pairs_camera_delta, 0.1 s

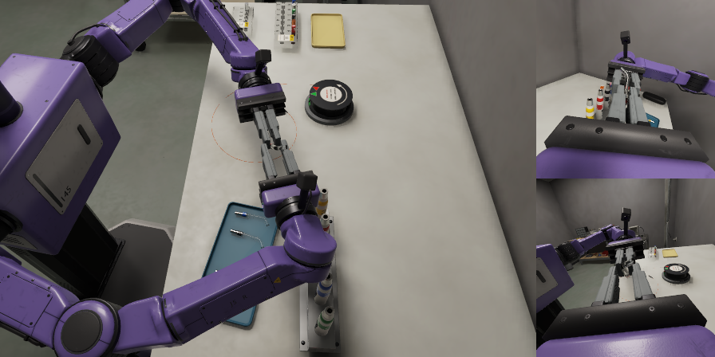R 12 -51 717, -24 -80 54, 97 -21 12, 26. L 6 -74 731, 23 82 -53, -97 20 -12, 9. Camera 816, -1 -56 -83

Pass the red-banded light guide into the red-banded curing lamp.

R: position x=+0 y=+1 z=+0 grip=-26 | L: position x=+0 y=+0 z=+0 grip=-3
